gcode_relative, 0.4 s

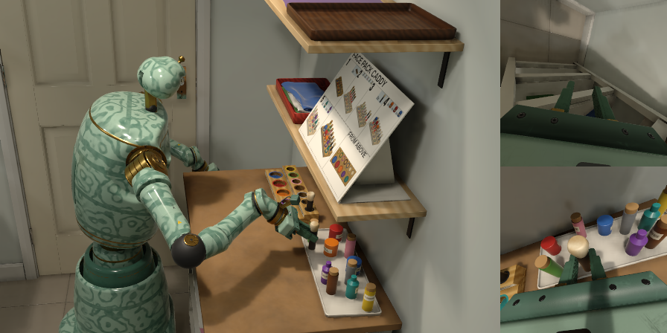R 618 -358 869, 83 -11 -54, -15 -99 -2, 21. L 410 333 623, 57 0 -82, 82 0 57, 35. Base. Camera 154 -1751 1896, 16 86 -48, 99 -16 4

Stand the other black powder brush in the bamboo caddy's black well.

T1 G91 G1 X-13.9 Y75.9 Z8.9 A0.4 B-0.2 C3.3 S16.1
